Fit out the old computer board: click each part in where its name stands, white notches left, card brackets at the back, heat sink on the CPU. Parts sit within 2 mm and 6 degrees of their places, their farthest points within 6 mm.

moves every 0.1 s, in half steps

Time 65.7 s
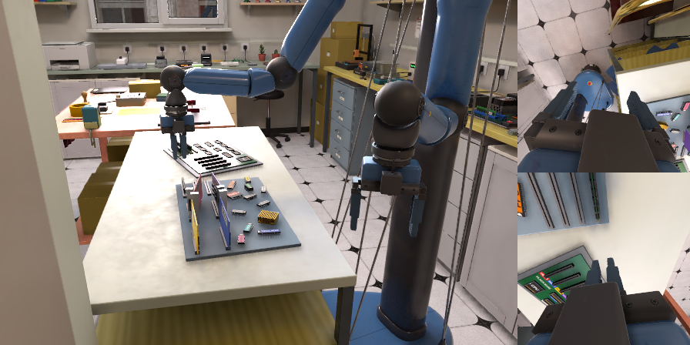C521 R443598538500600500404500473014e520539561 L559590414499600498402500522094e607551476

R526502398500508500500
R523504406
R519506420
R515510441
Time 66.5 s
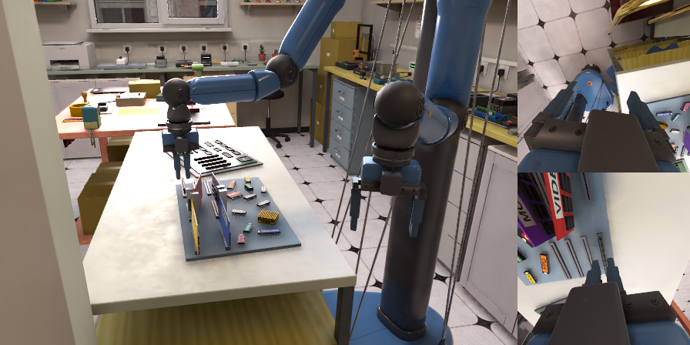C521 R449603512500600500403500477014e519536550 L559590414499600498402500522094e607551476

R500502500
hold
hold
hold
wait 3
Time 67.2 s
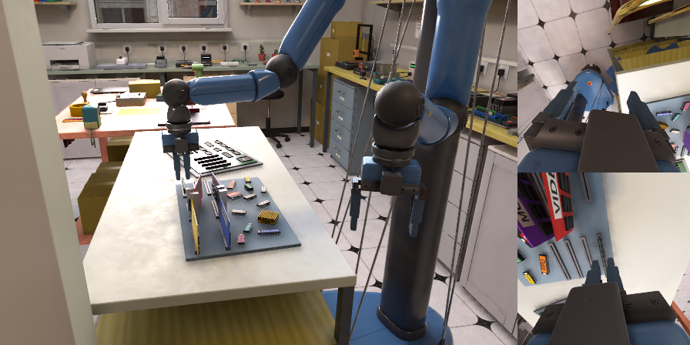C521 R449603512500600500403500476014e519536550 L559590414499600498402500522094e607551476

R500508500
R500520500
R500522500
R502520501
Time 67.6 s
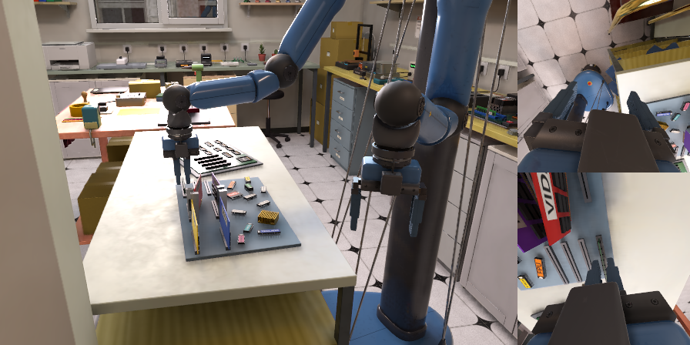C521 R449607512500600500403500476014e519535550 L559590414499600498402500522094e607552476

R502516501
R500510500
hold
hold
R500500500500500500485
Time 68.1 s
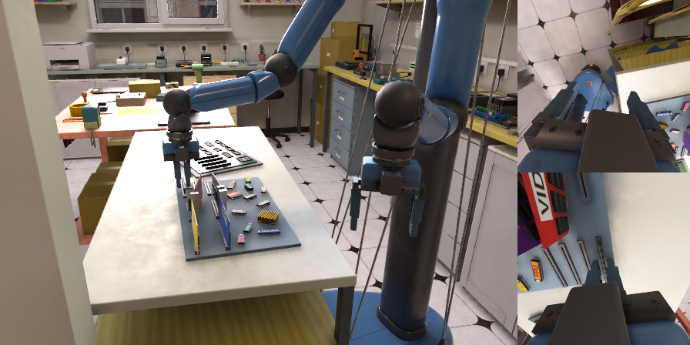C521 R449609512500600500403500476014e518535550 L559590414499600498402500522094e607551476

hold
hold
hold
hold
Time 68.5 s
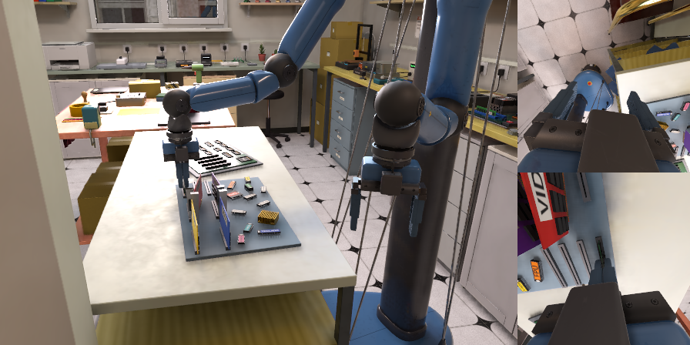C521 R449609512500600500403500476004e518535550 L559590414499600498402500522094e607551476

hold
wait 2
R502484501
R501468503
R499458516
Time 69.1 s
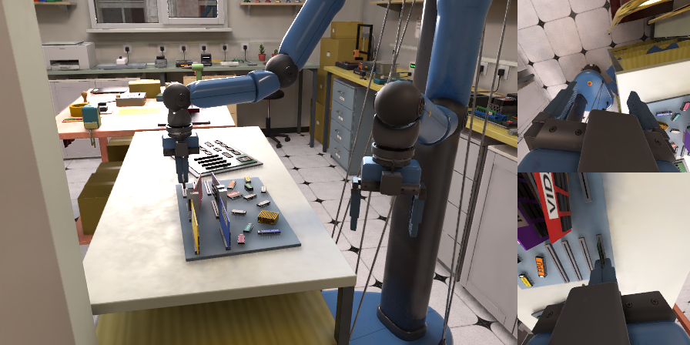C521 R449605513500600500403500476004e519536550 L559590414499600498402500522094e607551476

R499456532
R495466561
R493480587
R491488601498498499500
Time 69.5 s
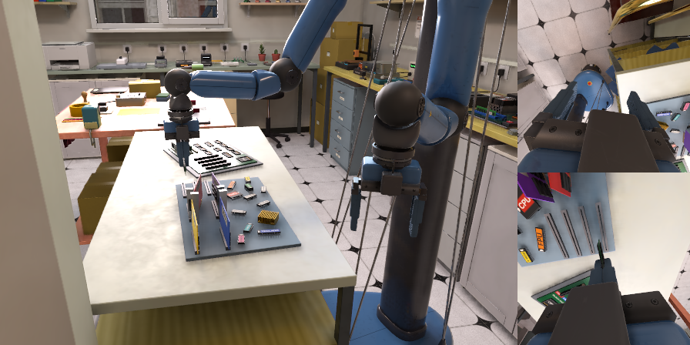C521 R448598528500600500403500476004e522539557 L559590414499600499402500522094e607552476

R493490606500494500500
R493490606502488501500
R491490605503482499500
R491488605501480498500
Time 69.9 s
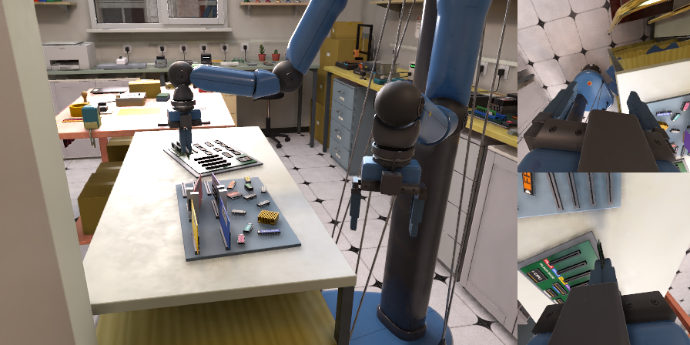C521 R446596551500600500406500466004e524542566 L559590414499600498402500522094e607551476

R491488605500480500500
R493490606500480500500
R492490608502480501500
R490492607502484501500
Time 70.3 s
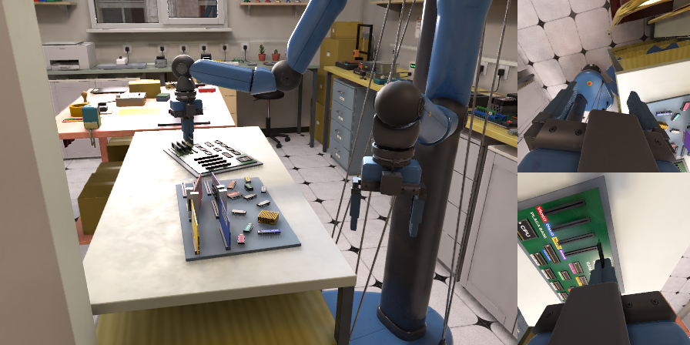C521 R444594572500600499411500453004e524542574 L559590414499600498402500522094e607551476

R491496605500490500500
R493502602
R493508595
R495524572
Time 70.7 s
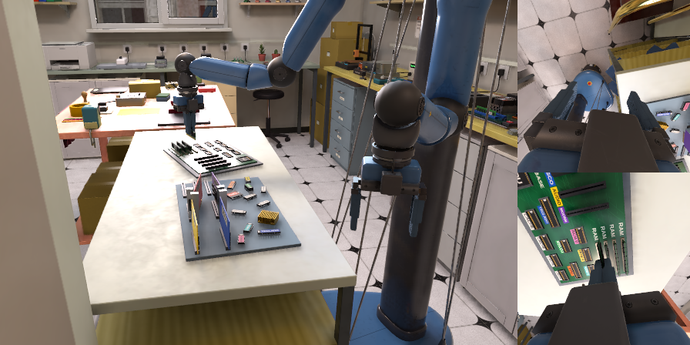C521 R442595597500600499414499450004e521540582 L559590414499600498402500522094e607552476

R497538546
R498540522
R497532508502500501500
R500518500
